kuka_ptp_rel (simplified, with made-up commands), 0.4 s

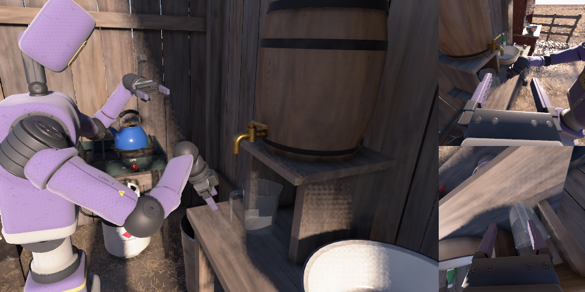R joints 52 22 -52 99 -150 92 -107, 442 -58 136, 47 4 -88, 31 93 21, 54. L joints 31 53 17 110 -55 78 -40, 332 190 409, 33 -94 -10, -94 -31 -12, 68. Torso joints 392. Camera 173 -754 566, 36 87 -33, 93 -37 2

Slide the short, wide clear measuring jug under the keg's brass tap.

R: PTP_REL {A1 10.20, A2 -6.80, A3 -17.09, A4 -15.60, A5 0.54, A6 -6.56, A7 -1.56}
L: PTP_REL {A1 -0.15, A2 -0.05, A3 0.05, A4 0.21, A5 -0.06, A6 -0.09, A7 0.05}
